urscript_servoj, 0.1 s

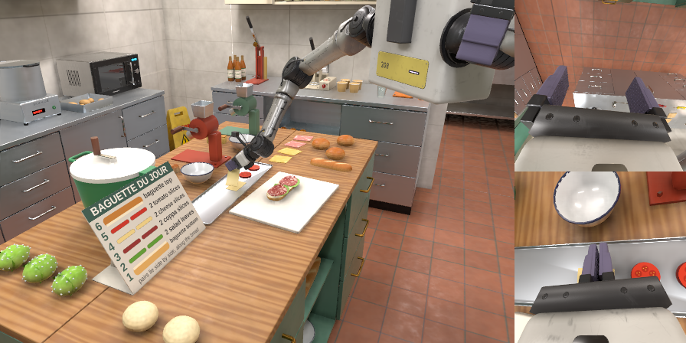R joints 27 60 -82 79 -18 -50 -49, 432 -554 80, 64 -50 -59, -63 -78 -2, 3. L joints 13 106 8 107 -66 96 -32, 374 503 664, 13 -9 -99, -78 -63 -5, 94. Torso joints 672. Base. Camera 815 902 732, -30 -86 -41, -94 33 -1
servoj([0.4690, 1.0514, -1.4297, 1.3872, -0.3130, -0.8773, -0.8573]) # right
rq_move(246) # right
servoj([0.2248, 1.8525, 0.1315, 1.8673, -1.1493, 1.6680, -0.5583]) # left
rq_move(0) # left
set_torso([0.672])
set_base([0.000, 0.000, 0.0000])

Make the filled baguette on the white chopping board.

servoj([0.4916, 1.1296, -1.4181, 1.6107, -0.2219, -1.0242, -0.9553]) # right
rq_move(254) # right
servoj([0.2256, 1.8520, 0.1308, 1.8675, -1.1502, 1.6685, -0.5586]) # left
set_base([0.000, 0.000, 0.0001])
